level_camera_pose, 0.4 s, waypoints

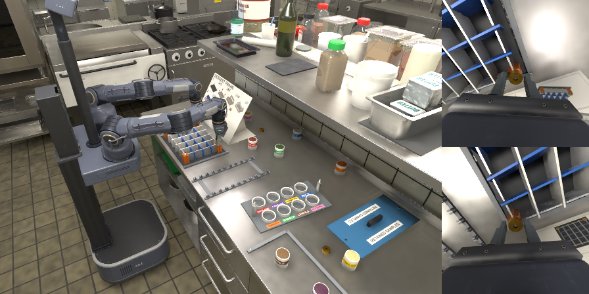R -17 934 1341, 0 100 0, -18 0 98, 38. L -152 933 1574, 0 100 0, -6 0 100, 38. Base. Camera 1009, 0 59 81, 100 0 0
R496734585500600500482500598038 L462733644500600500494500600038 B500500500

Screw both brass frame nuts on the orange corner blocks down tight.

R496734585500600500479500598020 L462733644500600500491500600020
